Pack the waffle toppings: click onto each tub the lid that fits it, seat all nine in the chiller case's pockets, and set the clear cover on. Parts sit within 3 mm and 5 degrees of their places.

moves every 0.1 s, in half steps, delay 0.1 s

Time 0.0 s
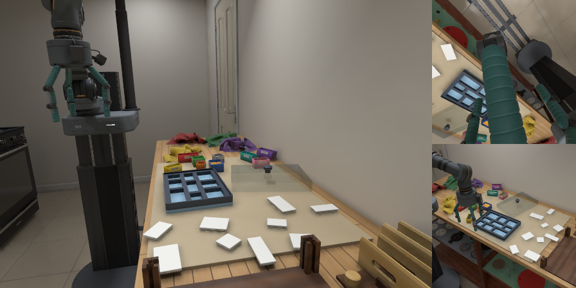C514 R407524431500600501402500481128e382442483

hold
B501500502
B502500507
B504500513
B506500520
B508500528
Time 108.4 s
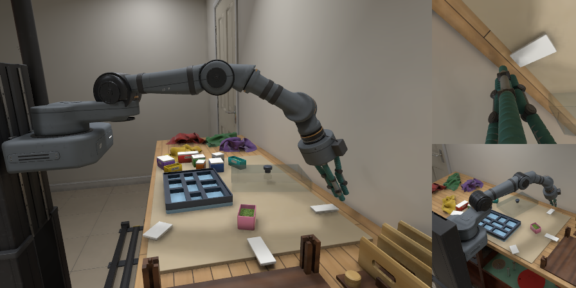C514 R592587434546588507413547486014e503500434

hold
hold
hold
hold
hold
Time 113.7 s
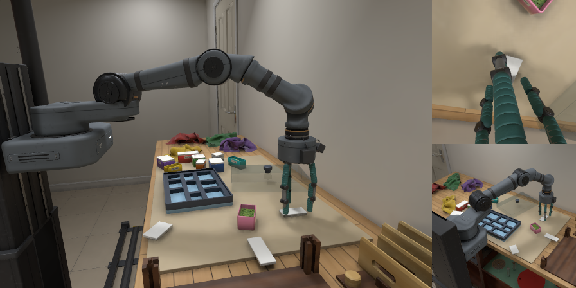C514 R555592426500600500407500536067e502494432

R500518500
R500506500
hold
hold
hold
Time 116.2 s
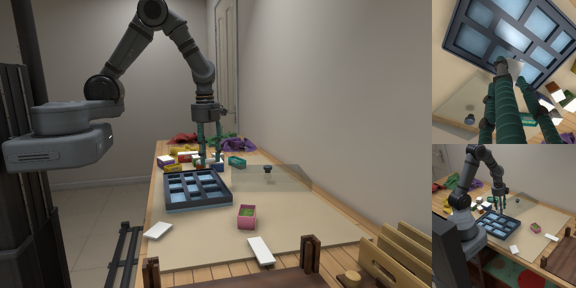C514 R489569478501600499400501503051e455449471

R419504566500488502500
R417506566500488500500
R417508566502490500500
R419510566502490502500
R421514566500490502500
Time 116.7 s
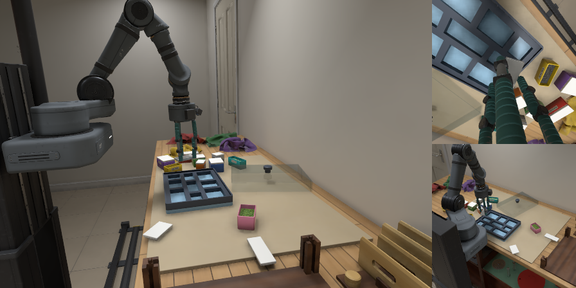C514 R467570496501600499400501493051e439446483

R421520564500490502500
R425526561502488500500
R435530553502490500500e465520543
R457532533500494502500e481524534
R480528518500496502500
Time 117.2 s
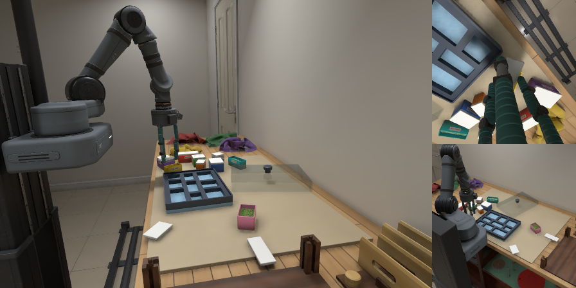C514 R447577512500600499401500483051e428449496

R496518508
R500506502
hold
hold
hold
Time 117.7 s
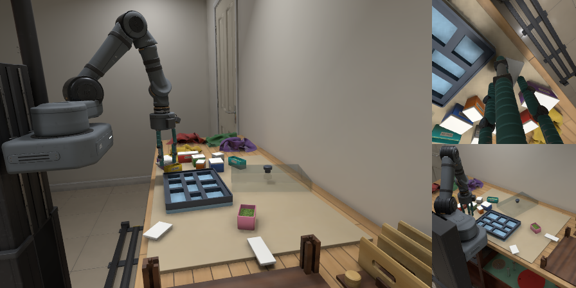C514 R446580513500600499402500482051e428452499

hold
R508500510
R516500522
R525502533
R531504539
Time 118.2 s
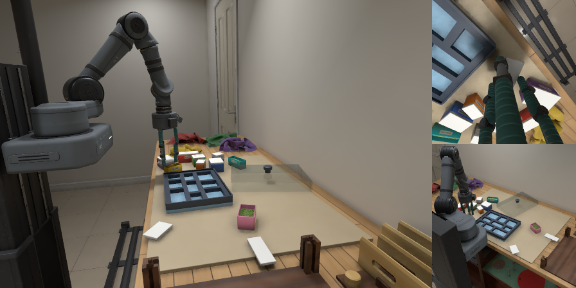C514 R448580517500600499402500482051e429453500

R521512528
R512518516
R504518506502502498500
R500514502
R500510500
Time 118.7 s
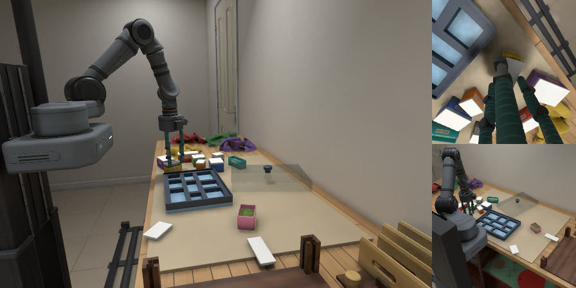C514 R452584522500600499402500483051e432458505

R500510500
hold
hold
R500512500
R500518500
R500526500
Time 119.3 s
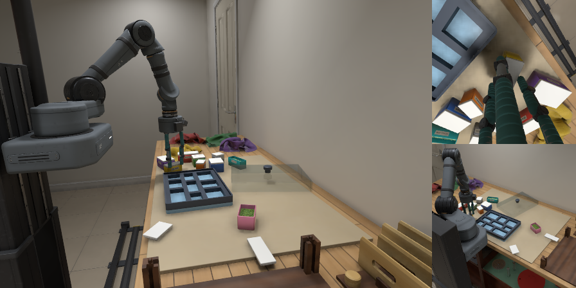C514 R452585522500600500402500483051e433458505

R500532500
hold
hold
R500518500
R500508500498500500510
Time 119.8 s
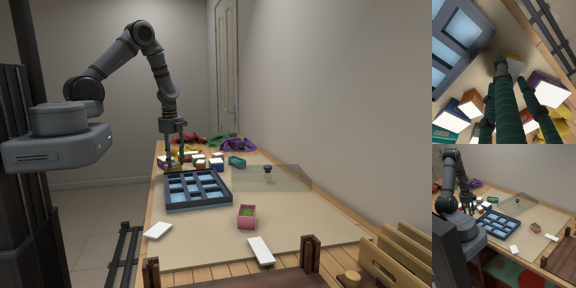C514 R452586522500600500402500483051e434459505

R500504500
R500500500
hold
hold
hold
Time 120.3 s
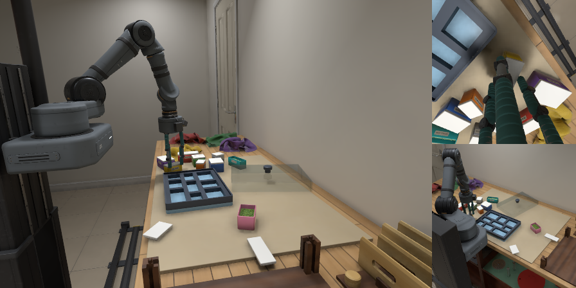C514 R452585522500600500402500483051e433458505

hold
hold
hold
R500484498
R502468490
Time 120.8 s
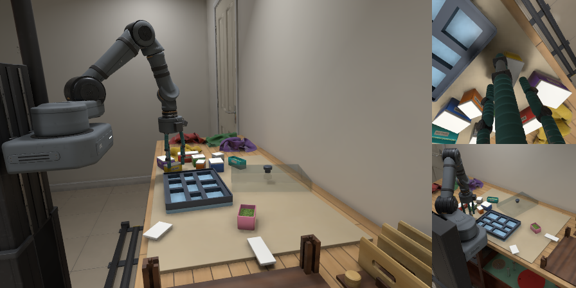C514 R452585522500600499402500483061e432457504

R503462460
R503464428
R506470406500502500500
R506480396
R506486392498502502500e507482436
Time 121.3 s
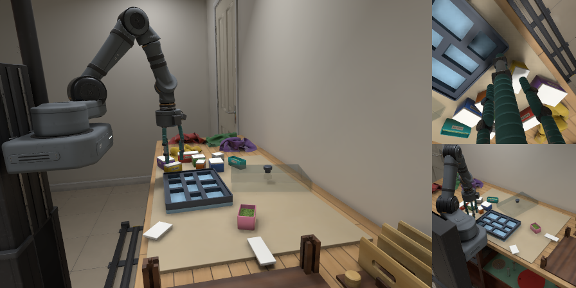C514 R453576505501600500401501483061e432448490

R506490390498502502503e501490434
R504494388498502500500e497496434
R504498386e493500434
R506498386496502500500e495502436
R506498386e493506434
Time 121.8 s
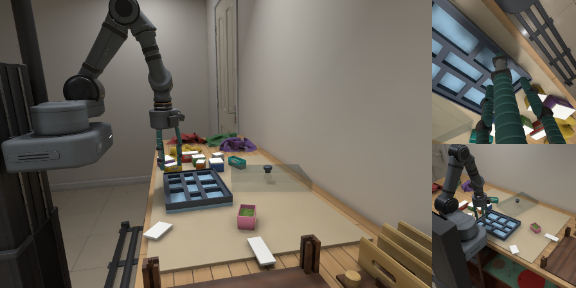C514 R455574476500600501401500485064e431445471

R506500386496502500500e493510436
R504502386496502500500e501506438
R504504386
R508506388498502502503
R508508386498504502500
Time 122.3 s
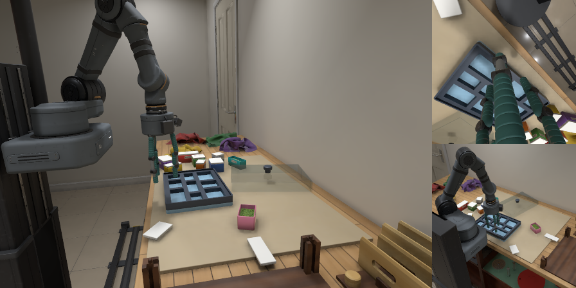C514 R456574446500600501401501486064e433447453

R506512386
R504518388498502500500
R504524392
R504536402498502500500
R504544416
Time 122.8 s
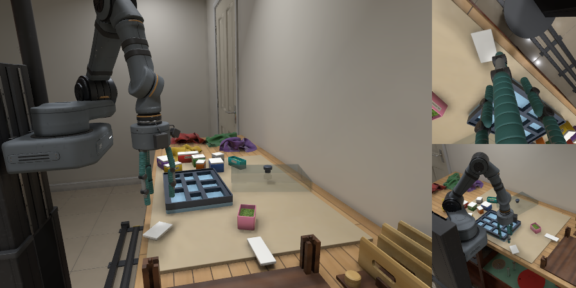C514 R458579416500600501401500488067e439453432

R503542446
R502536476
R502522494
R500508498498502500500
hold
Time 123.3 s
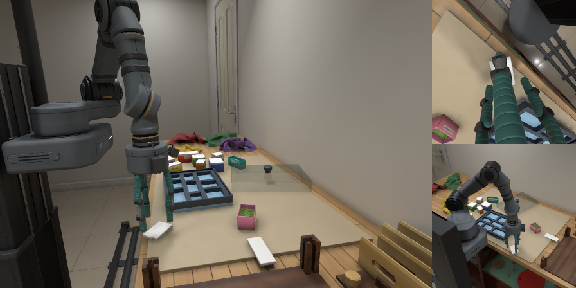C514 R458588406500600500401500489067e443460424

hold
hold
R504512504
R508524506
R508530504
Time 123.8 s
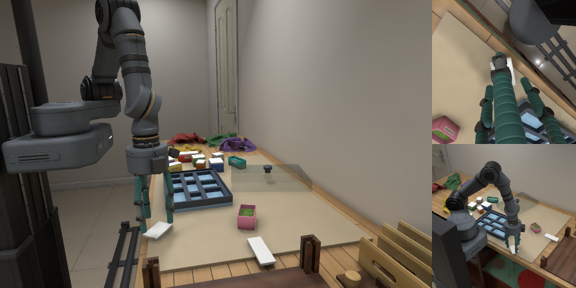C514 R458589406500600500401500490067e444461424

R504528502500500500479
R500516500
R500506500
R500500500
hold
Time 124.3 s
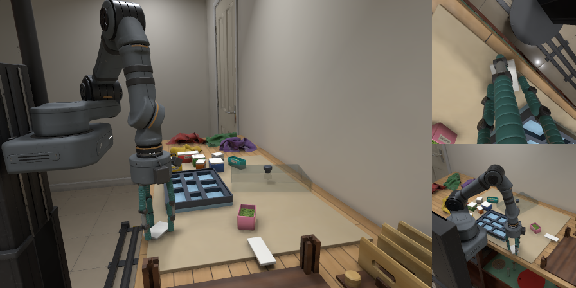C514 R459594407500600500401500490055e446465422

hold
hold
R500482500
R504462500498498500490
R518438500500494500500
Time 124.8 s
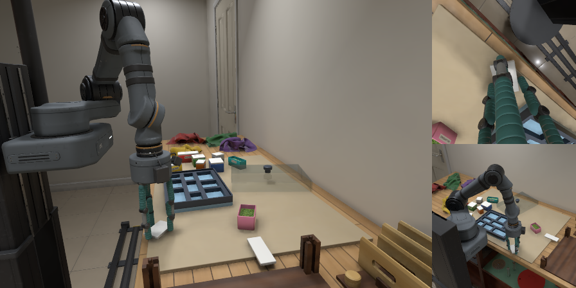C514 R460592407500600500401500490054e445462424

R538424501500492500500
R568432499500490500500
R592450498500490500500
R606472500502488500500
R612486500502488500500
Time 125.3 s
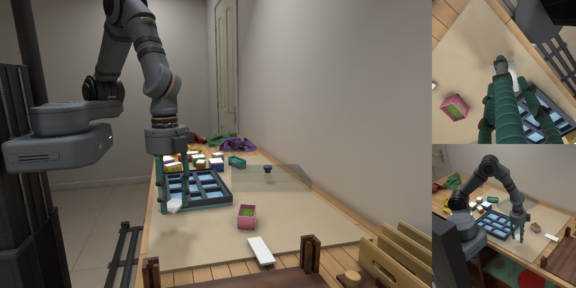C514 R476575407500600499402500481054e451455431

R614496498500488498500
R614502498500490498500
R606510500500490498500
R596516500500490496500
R570522499500492496500
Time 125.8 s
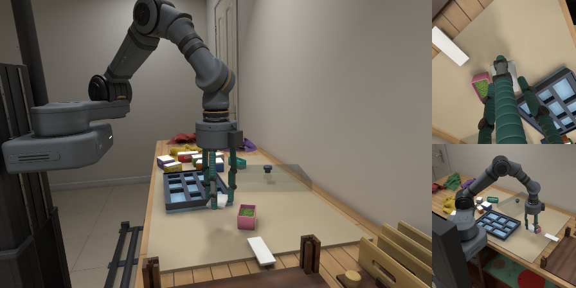C514 R506576407499600500404499471054e469464430

R540522501
R518514500500498498500
R506506500
hold
hold
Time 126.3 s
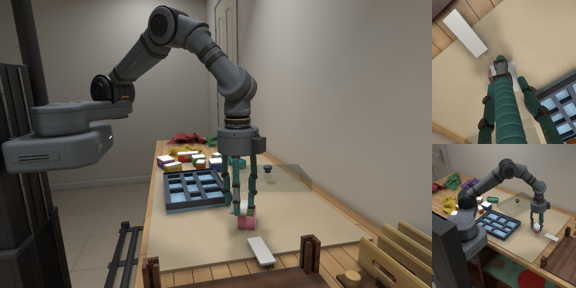C514 R514579407500600500405500468054e474468429

hold
R508500510
R516500522
R525502535500498500500
R527506539
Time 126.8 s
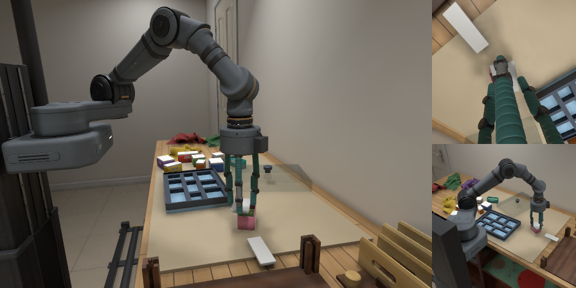C514 R517579411500600500405500468054e475469431

R519516528e510522518
R510524514e506520508
R504520504e502512502
R502514500
R500510500
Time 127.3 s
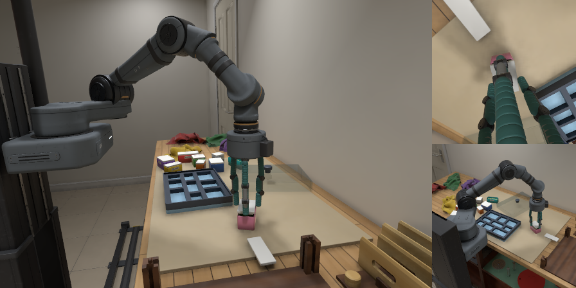C514 R520584415500600500405500467054e478473434

R500512502
hold
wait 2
R500510500
R500518500
R500526500
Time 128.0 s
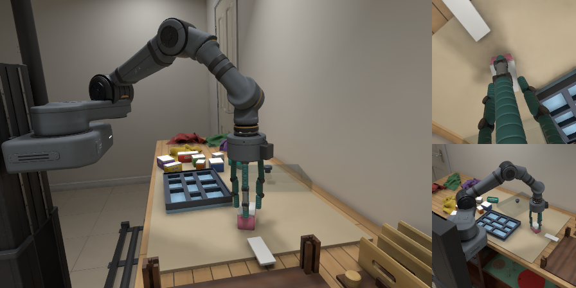C514 R520585415500600500405500467054e478474433

R500532500
R500532500
hold
hold
R500536500
R500540500
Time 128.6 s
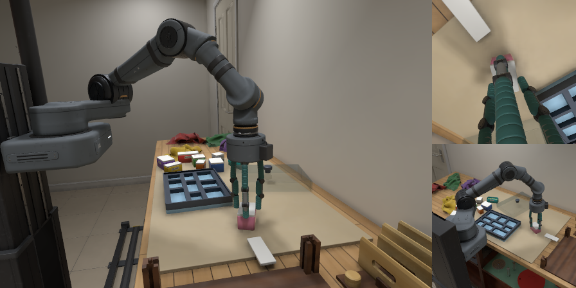C514 R520586415500600500405500467054e478475433

hold
hold
R500522500
R500506500498500502510
R500500500
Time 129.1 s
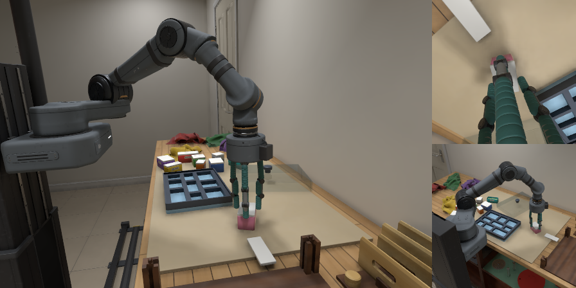C514 R520586415500600500406500467055e478474433

R500498500
R498494502500500500500
hold
hold
hold
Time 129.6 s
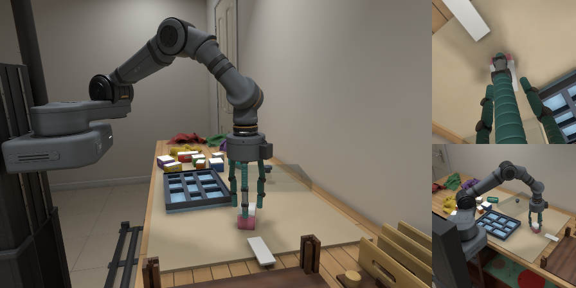C514 R519585415500600500406500467064e478474434

hold
hold
R500488498500502500500
R502478494500506500497
R502478476500516500500
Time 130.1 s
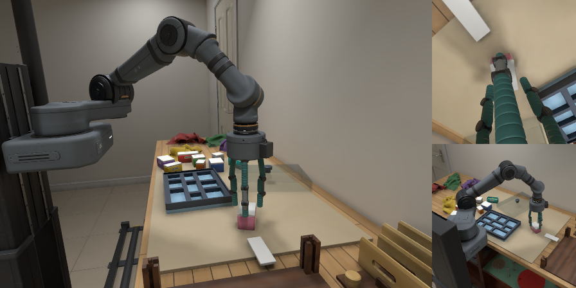C514 R520583415500600500405500469064e477472434

R503484458500528500500
R505490444500534500500
R505496440500536500500
R507502438500538500500
R505506440500538500497
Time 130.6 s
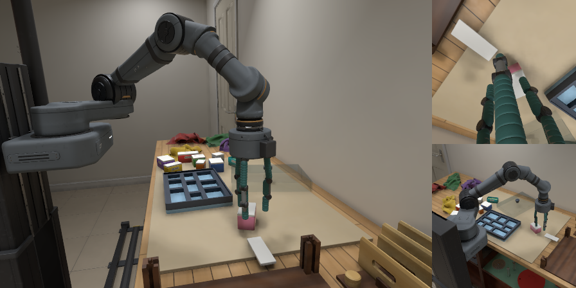C514 R521580402500600500400500496061e478472427

R505516444500536498500
R505528452500534498497
R503532468500530500500
R502530484500522500500
R502520496498512498500
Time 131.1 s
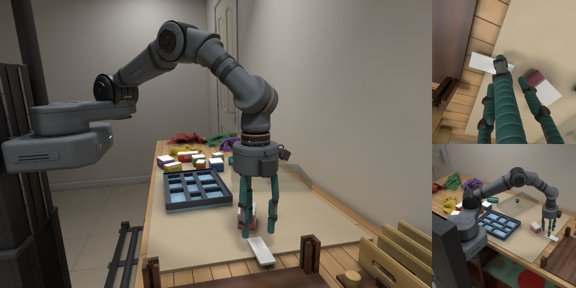C514 R522587390499600501404499529057e481480416

hold
hold
R500500498500500500500
hold
hold
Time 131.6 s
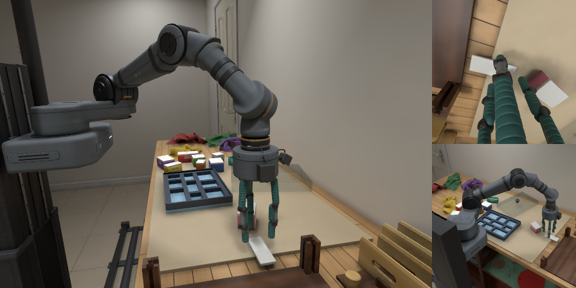C514 R522588389500600500405500531057e481481416

R502514504
R504526506
R504532504
R504528502500500500478
R502518502
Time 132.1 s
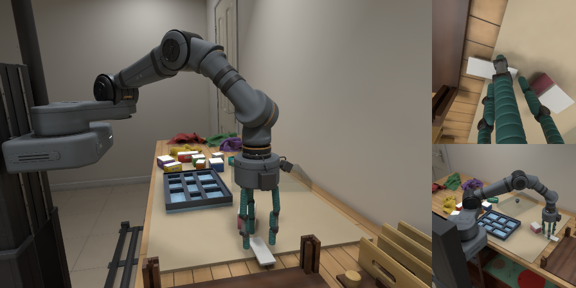C514 R523594390500600500405500531056e483485416

R500506500
hold
hold
hold
R500484500
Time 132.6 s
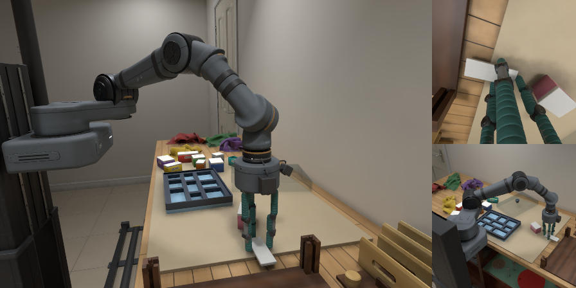C514 R523595390500600500405500531043e483485416

R500466500
R500442502
R500422502
R498412500e482452512
R498416498
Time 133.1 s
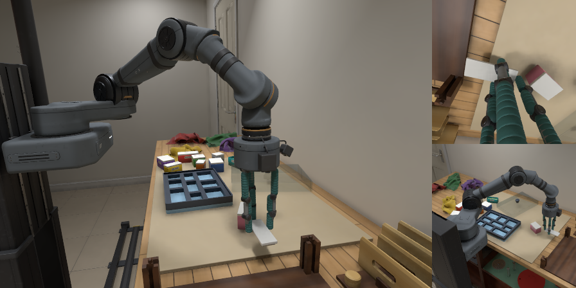C514 R523578390501600499405501531042e479475418

R500436500
R500458500
R500482500
R500494498
hold
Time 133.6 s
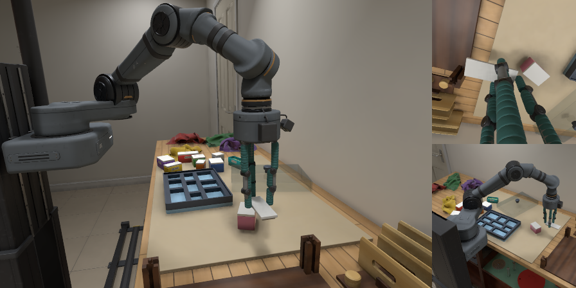C514 R523568390500600500405500531042e477469420

hold
B500501500
B500509500
B500523500
R500500506 B500538500
B499550500
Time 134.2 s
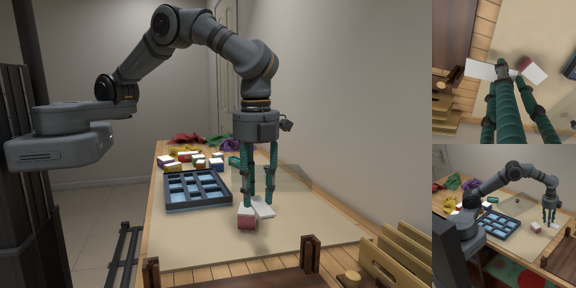C514 R522568395500600501405500531042e476469428

B499555500
B500554500
B500547500
B500535500
B500520500
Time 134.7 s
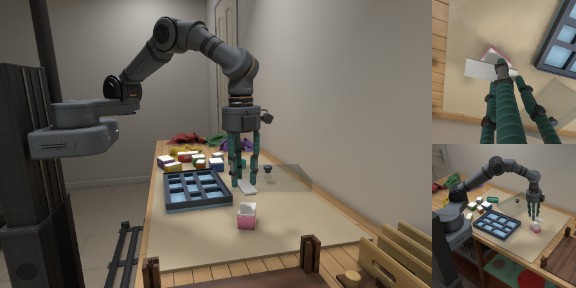C514 R517568424500600499405500531042e471469455

hold
hold
hold
hold
hold
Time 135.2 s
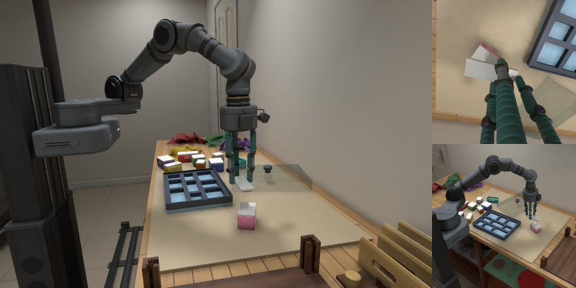C514 R516568426500600500405500531042e471469455

hold
hold
hold
hold
hold
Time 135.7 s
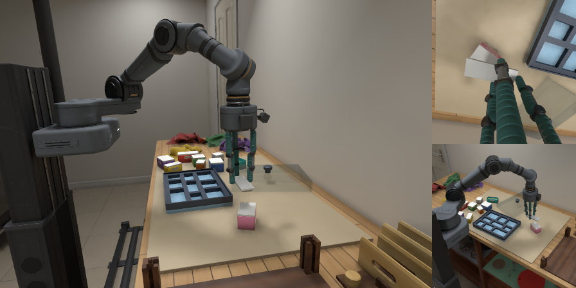C514 R516568427500600500405500531042e471469456

R500486508500498500500
R500474522
R497468552500494500500
R496470580500492500500
R496478598500492502500
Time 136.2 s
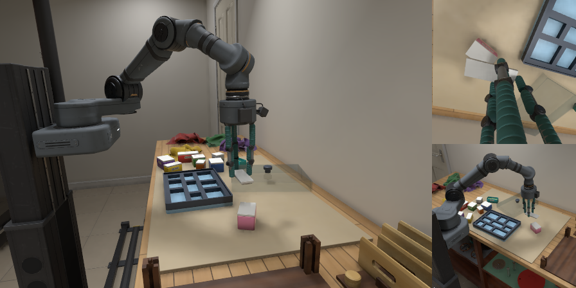C514 R516562435501600500404501528042e468464464

R496484606500492502500
R496490608500490502500
R496492608500490500500
R496494608502490500500
R498496608502490500500
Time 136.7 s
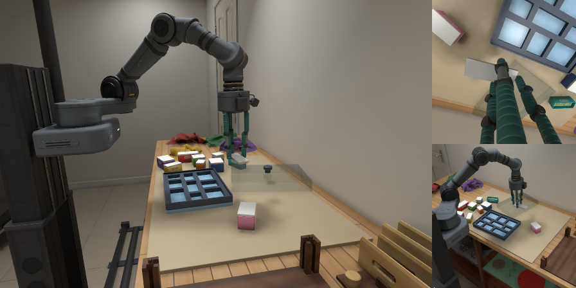C514 R515559463500600499402500520042e463459482

R496500610500490500500
R496500610500490500500
R496500608502492500500
R496504608502492500500
R498508608502490500500e489518560
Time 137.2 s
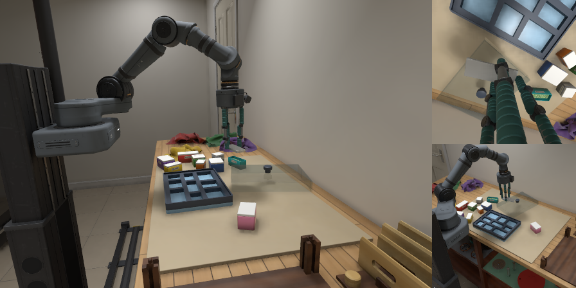C514 R513559493500600500401500511042e460459498

R498510608500490500500e493518560
R496516608500490500500e497518558
R496522604500490500500
R498532602502492500500
R498542598502492498500
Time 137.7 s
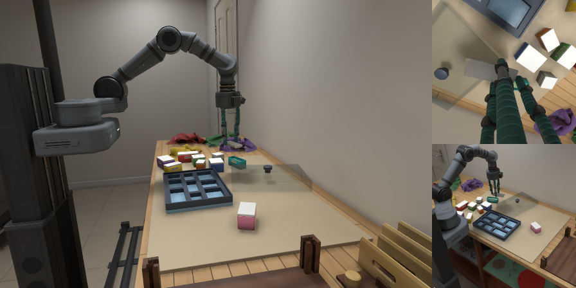C514 R512563523499600499400499502042e460466515

R498556582502490498500
R499564562502492498500
R499556534502494498500
R502540512
R500522500
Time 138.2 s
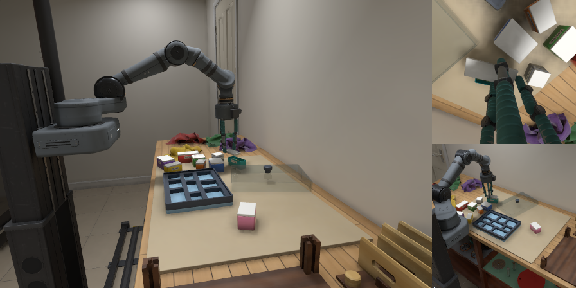C514 R511577539500600499400500495042e462474523

R500508498500498500500
hold
R500500500500500500500
R500500500
hold
